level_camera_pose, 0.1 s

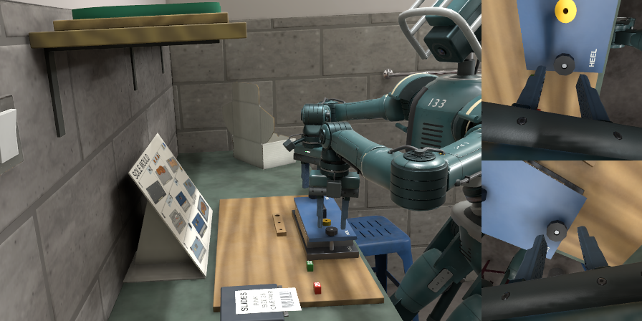R 188 440 1307, -3 100 0, -67 -2 75, 42. L 193 441 1033, -4 100 0, 98 4 -19, 42. Base. Camera 547, -1 26 97, 100 5 0
R547610577497600500433498575042 L548610508496600500598504481042 B500500500

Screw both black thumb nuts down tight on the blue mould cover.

R546603581490600500439494579042 L547603503488599501599512500042
